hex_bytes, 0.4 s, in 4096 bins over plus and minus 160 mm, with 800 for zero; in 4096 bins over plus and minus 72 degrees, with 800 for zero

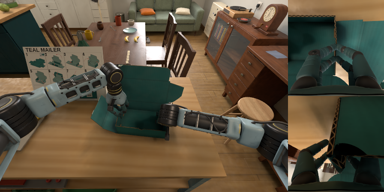R 121 562 366, 17 86 49, -98 10 17, 43, tips 19 -24 131, 19 35 131, -19 29 131, -19 -24 131. L -121 520 383, 0 100 -5, -99 1 12, 0, tips 17 6 130, 19 -3 129, -19 -6 129, -19 4 130. Base. Head 0 47. Camera 594, 0 73 68, 100 0 0

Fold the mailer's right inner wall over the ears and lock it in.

7EC7DB80281E6EC823CC18008008008007477F5800800800800800800800800800800800800FFB800800800800800800800800800800800800800800800800800
